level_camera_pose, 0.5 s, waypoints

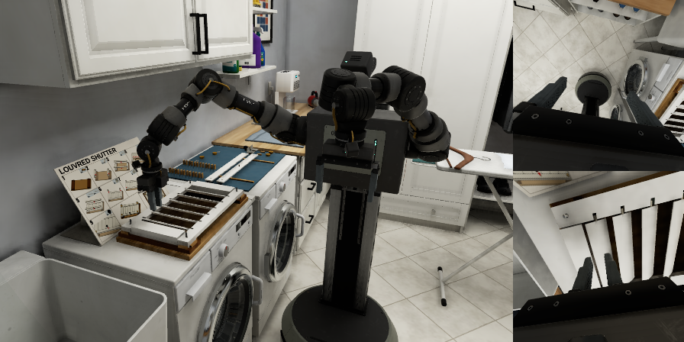R -352 566 1117, 0 100 -1, 38 0 93, 23. L 210 357 772, 0 100 0, -91 0 41, 110. Base. Camera 692, 0 37 93, 100 0 0
R412642529500600499538500593023 L552589443500600500409500541110 B500500500

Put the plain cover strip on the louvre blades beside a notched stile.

R412642530 B448503432
